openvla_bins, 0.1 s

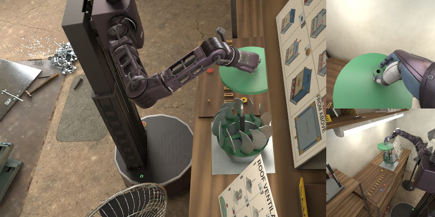R 294 -153 1312, 28 13 95, 95 10 -30, 12, tips 13 22 104, 13 56 105, 6 38 53, -8 36 47, -18 35 43. Base. Camera 1356, -18 -61 -77

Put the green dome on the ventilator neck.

124 143 127 128 128 128 0 128 128 128 128 128 128 128 128 128 128 128 128 128 128 128 128 128 128
